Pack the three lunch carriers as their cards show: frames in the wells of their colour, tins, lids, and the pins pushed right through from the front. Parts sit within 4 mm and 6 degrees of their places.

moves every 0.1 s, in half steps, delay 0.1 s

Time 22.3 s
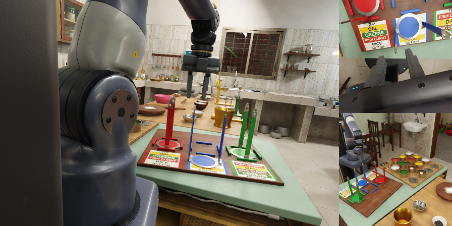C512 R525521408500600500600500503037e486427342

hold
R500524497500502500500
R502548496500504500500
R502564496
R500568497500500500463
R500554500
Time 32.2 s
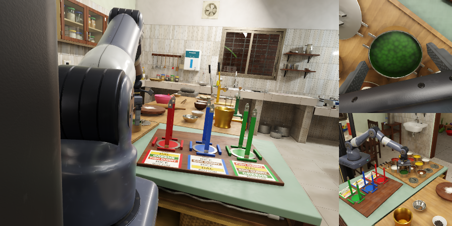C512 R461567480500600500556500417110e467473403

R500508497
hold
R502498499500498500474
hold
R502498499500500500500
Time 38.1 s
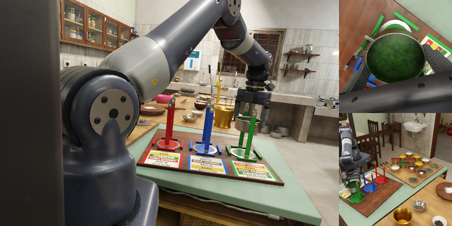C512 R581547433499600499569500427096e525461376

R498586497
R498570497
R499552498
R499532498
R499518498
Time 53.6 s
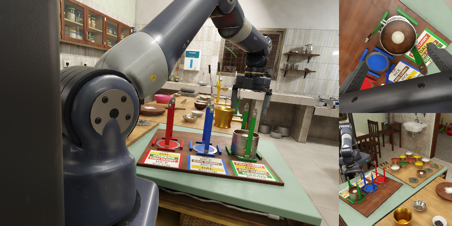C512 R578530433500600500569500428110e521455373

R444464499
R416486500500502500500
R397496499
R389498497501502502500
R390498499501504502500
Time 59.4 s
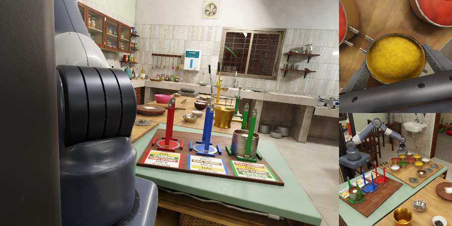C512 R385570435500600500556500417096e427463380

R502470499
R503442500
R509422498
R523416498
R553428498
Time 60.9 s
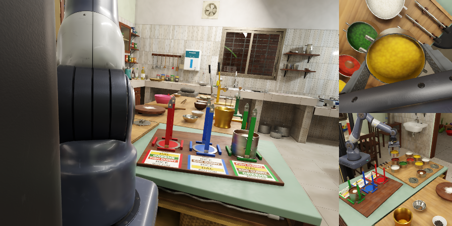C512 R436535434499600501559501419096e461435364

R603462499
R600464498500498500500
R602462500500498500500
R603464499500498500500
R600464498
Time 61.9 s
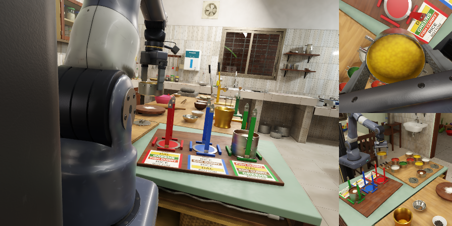C512 R489518434500600500563500422096e478430355

R606492499500498500500
R608494498500498500500
R606494499500496497500
R608494498
R608494498500498500500
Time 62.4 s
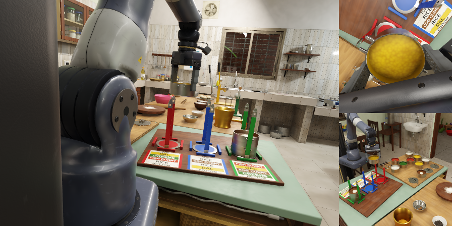C512 R518516434499600500565501424096e488433358

R608494498500498500500
R606496499
R605494498502498499500
R605494498500496500500
R605494498
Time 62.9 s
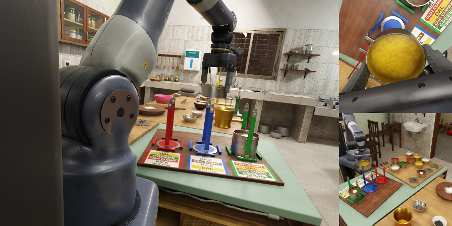C512 R547515433499600501567501425096e502439364

R606496499499498498500
R603496499500498497500
R596498499502498499500
R570510498
R543520498
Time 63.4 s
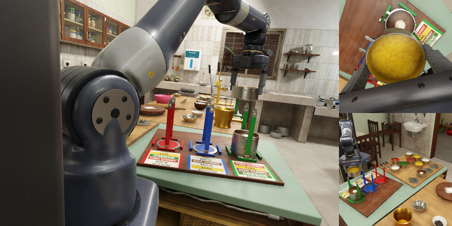C512 R578514433499600500569501427096e521454372

R519514499
hold
hold
R496496498
R496500498500498500500
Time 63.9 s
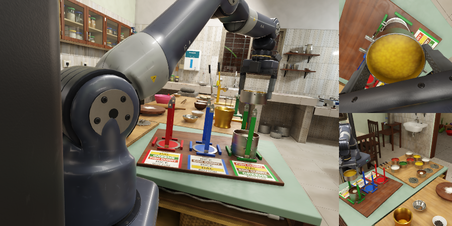C512 R582517433500600500569501427096e522456373

R496516498
R497536500
R497554500
R499566498
R499574498
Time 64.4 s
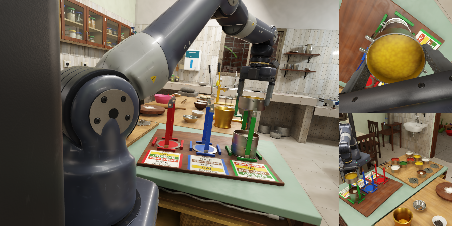C512 R581527433499600500569501428096e523457373

R499576498
R499568498
R499558498
R499540498
R499522498
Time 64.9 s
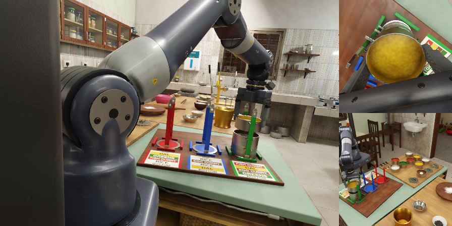C512 R581546433499600500569501428096e525461376

R498508497
hold
R499498498
hold
hold
hold
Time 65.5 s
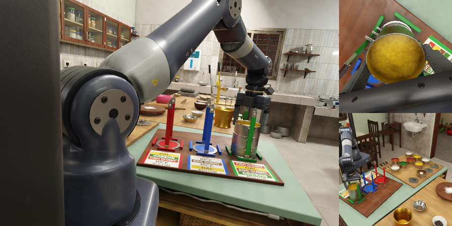C512 R581548433500600500569500428096e525462376

R497498500
R496498498
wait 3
R497500500500500500515
hold
hold
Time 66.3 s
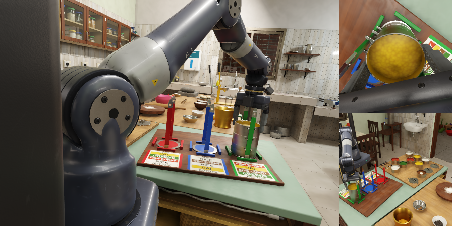C512 R581548433500600500569500428097e525461376

hold
R499482498
R499454498
R492426499
R482406499
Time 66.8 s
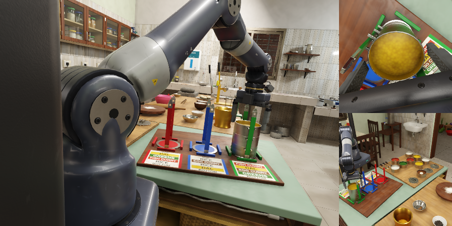C512 R581542433500600500569500428110e523458374

R473408497
R469426495500502500500
R452454495
R425478496500502500500
R405492495500502500500
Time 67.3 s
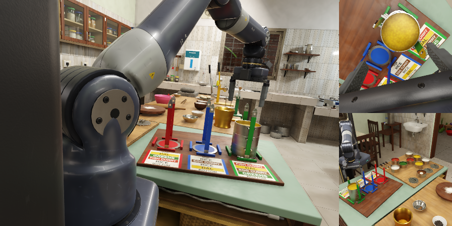C512 R571523432500600500569500427110e514448370

R396498494500504500500
R394498494
R394498494500502500500
R394498494500504500500
R391500493
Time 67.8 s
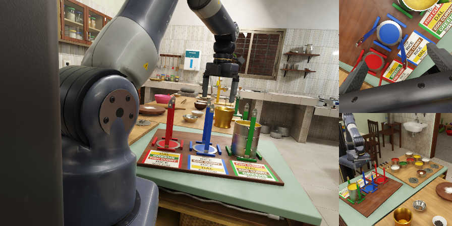C512 R542523432501600500566500425110e498437363

R395504492500502503500
R396512494500502503500
R396520494501504502500
R396526494500504500500
R396528494
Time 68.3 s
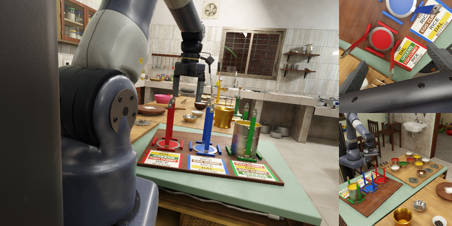C512 R513527430500600500564500423110e486432358

R398530496501502502500
R399528495501504502500
R398530493
R398530493498502501500
R401528493498504501500
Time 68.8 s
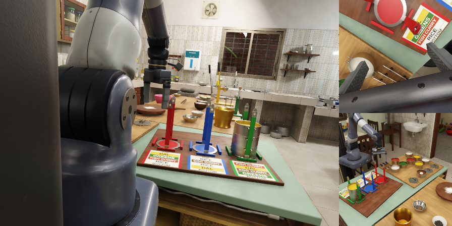C512 R488534430501600500562500422110e478431358

R399528495
R399528495501502502500
R399528495501502502500
R398530493501504502500
R399528495
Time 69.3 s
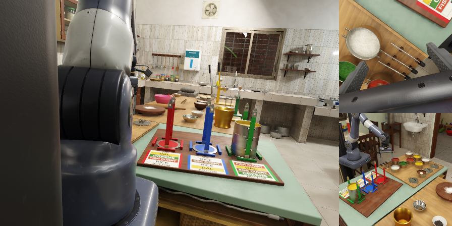C512 R457543429501600500560500420110e466434363

R399528495501502502500
R398528496501502502500
R402528495498504501500
R402528495
R404530494501502502500
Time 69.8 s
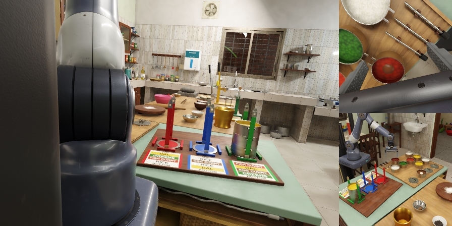C512 R432550428501600500558500418110e456438367

R421534494501502502500
R450536497
R477528499
R493514498
hold
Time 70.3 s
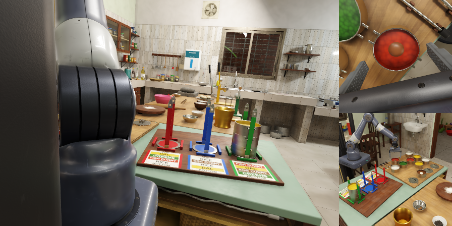C512 R414560427500600500556500417110e445445372

hold
hold
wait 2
R506496498
hold
R504498499
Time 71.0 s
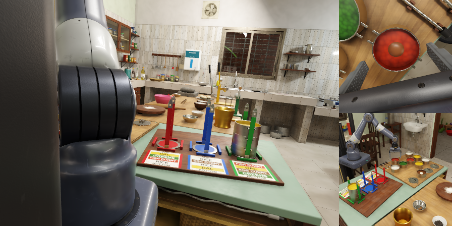C512 R414560427500600500556500417110e445444372

hold
hold
R500522497
R500546497
R500548497
R502536499
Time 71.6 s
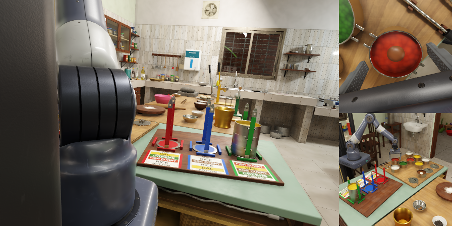C512 R414566427500600500556500417110e444447375

R502516499
hold
R502498499
R502498499500500500474
hold
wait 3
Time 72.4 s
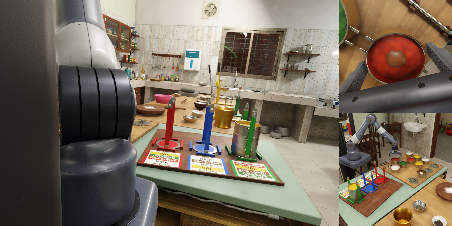C512 R414570427500600500556500417104e442449377

hold
hold
hold
R502494499
R502470499
R504440499
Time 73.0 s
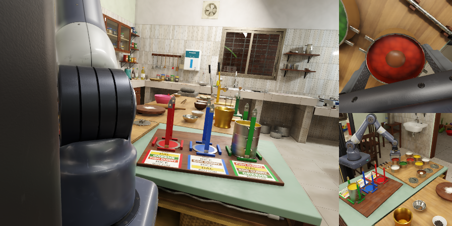C512 R414569427500600500556500417096e442449377

R512420499
R526414498
R556422501
R584440503500498500500
R600448504500496500500
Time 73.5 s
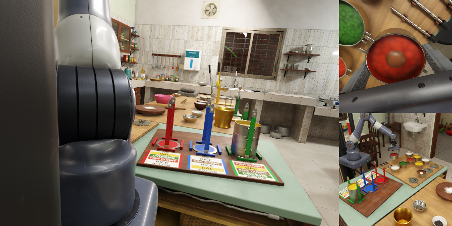C512 R425548427500600500557500418096e453438366

R601450503
R601450503500498500500
R602448504500498500500
R602450504502496499500
R602450504
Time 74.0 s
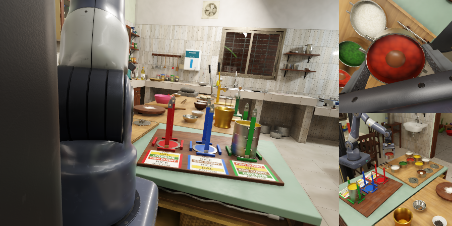C512 R450536428499600500559501419096e465432359

R600450504499498498500
R600450504499498498500
R601450503500496500500
R600450504
R601458505500498497500
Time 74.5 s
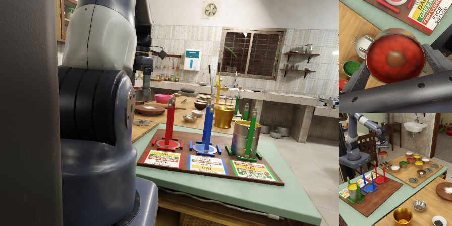C512 R477523429499600500561501421096e474429352

R605464505500498497500
R610478504500496500500
R610490504500496500500
R610496504
R612496504500498497500
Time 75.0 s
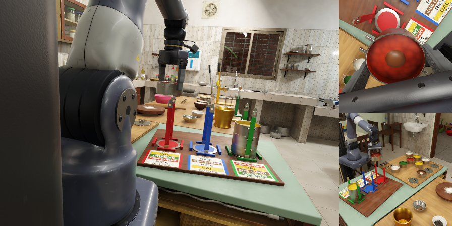C512 R506516430499600500563500423096e482430353

R611494506502496499500
R612494504
R611494503500498500500
R611494503499496498500
R610496504
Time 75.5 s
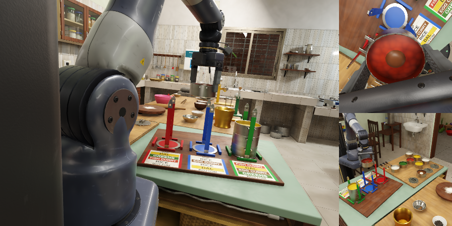C512 R540515431499600500566500425096e497436361

R610496504502498499500
R607494504502496499500
R610492504
R607496504500498500500
R598498502500498500500
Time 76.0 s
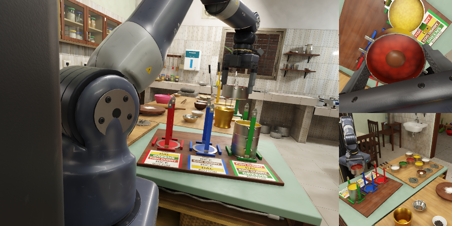C512 R570514432499600500568501426096e514448369

R576510502
R546520501500498497500
R517514500
R503502500
hold
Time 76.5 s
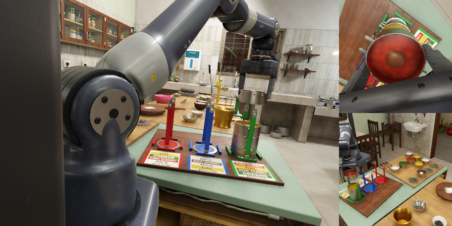C512 R582518433500600500569500427096e522456372

hold
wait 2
R496496498
R495496496
hold
hold
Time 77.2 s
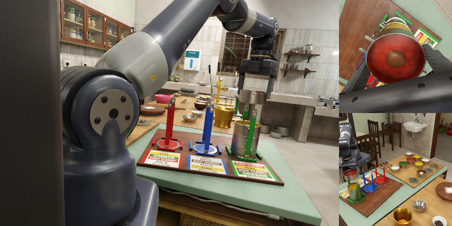C512 R581517433500600500569500427096e521455372

hold
R497518500
R497538500
R498556497
R499564498
R499562498
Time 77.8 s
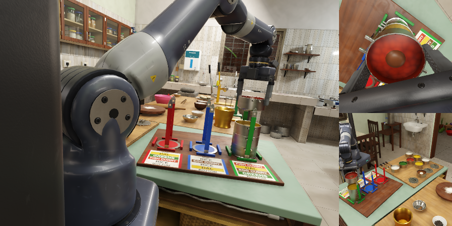C512 R581527433500600500569500427096e522456373

R499550498
R496536498
R498522497
R497508500
hold
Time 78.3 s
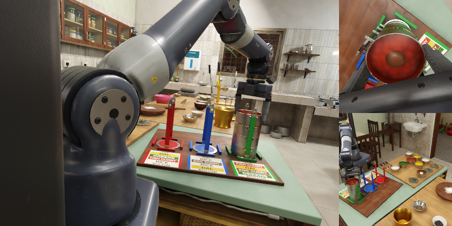C512 R581538433500600500569500427096e523458374

hold
R497498500501500502515
hold
hold
hold
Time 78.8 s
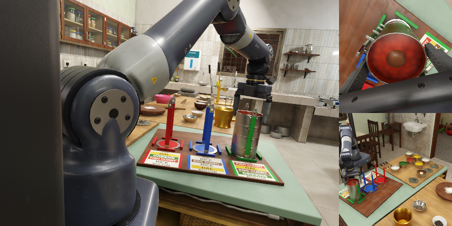C512 R581538433500600500569500427110e523458374

R499482496
R498454497
R485432503
R467430512
R443446520499502498500
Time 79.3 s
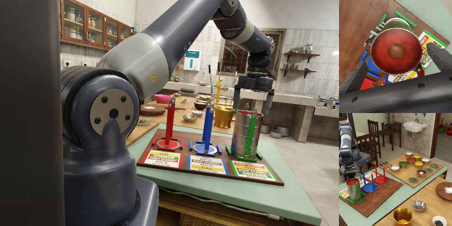C512 R579528434500600501569501427110e520455373

R420472529500504500500
R402492535500504500500
R397498536500504500500
R397498536500504500500
R397498536
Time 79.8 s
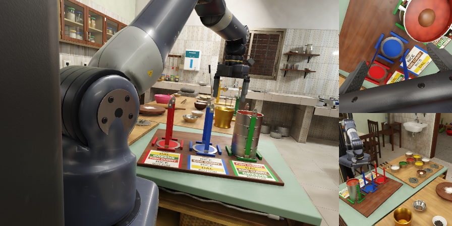C512 R558523442501600500567500425110e509448374

R400500536501504502500
R397500539
R397498539500504500500
R396498537500504500500
R397498536501504502500
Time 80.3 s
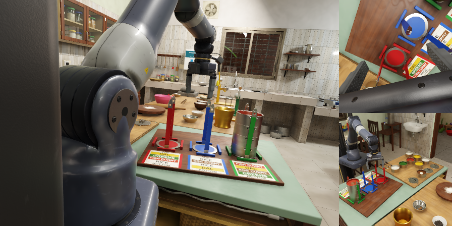C512 R527523454501600500564500423110e494445378

R397498536
R400500536500504503500
R396500537
R402504535500504500500
R408512533
